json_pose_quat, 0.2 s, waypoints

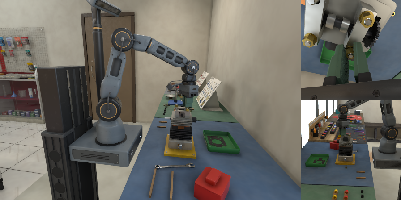R 432 121 228, 0 -1 -100, -52 85 0, 12. Base. Camera 382 -715 456, -16 96 -25, 99 17 1
{"arm": {"position": [0.432, 0.121, 0.228], "rotation": [0.001, 0.272, -0.962, 0.003], "gripper": 0.012}, "base": [0.000, 0.000, 0.000]}

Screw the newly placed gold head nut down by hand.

{"arm": {"position": [0.432, 0.120, 0.228], "rotation": [0.001, 0.274, -0.962, 0.003], "gripper": 0.027}}
